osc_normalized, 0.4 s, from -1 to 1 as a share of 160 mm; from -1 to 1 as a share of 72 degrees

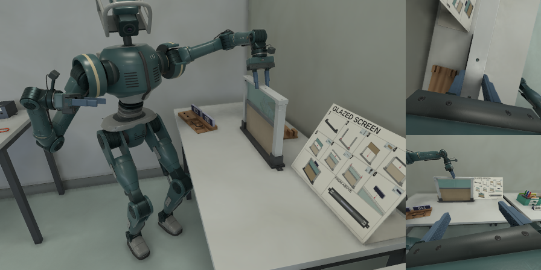R 302 -291 336, 60 79 -14, 79 -55 25, 110. L 526 344 293, 29 -18 -94, -54 -84 0, 38. Base. Camera 1193 -617 608, -67 60 -43, 68 73 -5

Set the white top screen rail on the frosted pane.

[0.000, 0.000, 0.000, 0.000, 0.000, 0.000, -1.00, -0.006, 0.007, -0.044, 0.000, 0.000, 0.000, 1.00, 0.000, 0.000, 0.000]
